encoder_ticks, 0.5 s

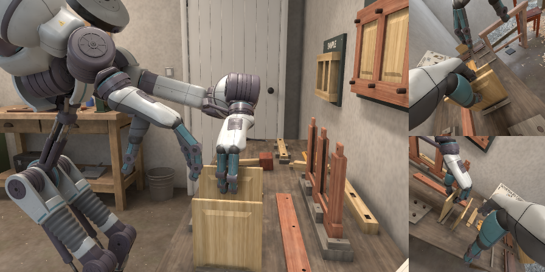R joints 40 133 -34 132 81 -17 46, 512 -489 271, 0 0 -100, 100 0 0, 119, tips 21 -14 152, 30 130 154, 6 130 155. L joints 102 0 -74 83 79 -66 -13, 639 -359 190, 0 -2 -100, 0 100 -2, 10, tips 22 -43 153, 34 -74 155, 9 -74 155. Torso joints 412. Base. Camera 709 -1045 466, -18 96 -22, 98 18 -2
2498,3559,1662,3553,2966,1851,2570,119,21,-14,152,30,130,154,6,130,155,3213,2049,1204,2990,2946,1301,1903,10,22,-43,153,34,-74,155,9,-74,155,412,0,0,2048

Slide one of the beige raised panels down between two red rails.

2497,3557,1663,3554,2961,1849,2574,119,21,-14,152,30,130,154,6,130,155,3236,2101,1210,3044,2904,1297,2031,0,24,-70,143,32,-62,150,8,-61,149,413,0,0,2048
